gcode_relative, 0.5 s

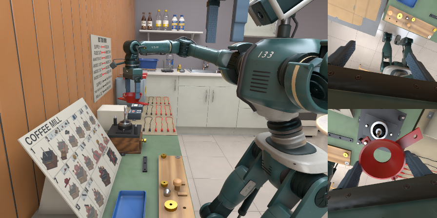R 506 -333 1013, 0 0 -100, 39 -92 0, 90. L 350 261 1249, 0 0 -100, 0 -100 0, 110. Base. Camera 533 688 1224, -16 -95 -26, -99 16 3

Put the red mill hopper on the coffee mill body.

T1 G91 G1 X31.9 Y15.8 Z-28.7 A-0.1 B-0.1 C-5.1 S80.4
